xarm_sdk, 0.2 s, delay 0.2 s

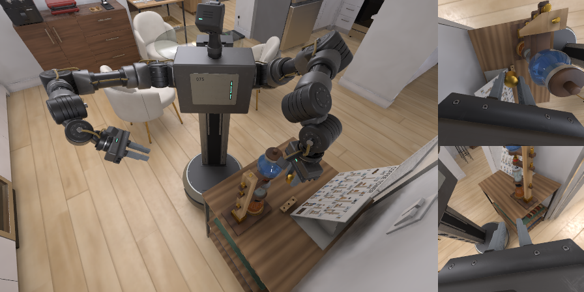R 485 -247 379, -7 80 -60, 100 8 0, 24. L 601 248 414, -1 -1 -100, -98 -21 1, 27. Base. Camera 921 3 953, -64 2 -77, 1 100 2
right.set_servo_cartesian([484.8, -246.9, 378.8, -179.6, -53.3, 94.3])
right.set_gripper_position(184)
left.set_servo_cartesian([601.4, 247.9, 414.2, 179.5, -0.6, -77.8])
left.set_gripper_position(208)
base.move(0.0, 0.0, 0.0)

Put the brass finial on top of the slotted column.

right.set_servo_cartesian([484.8, -247.0, 378.9, -179.6, -53.3, 94.3])
left.set_servo_cartesian([598.0, 166.1, 446.7, 179.9, -0.4, -68.2])
left.set_gripper_position(162)
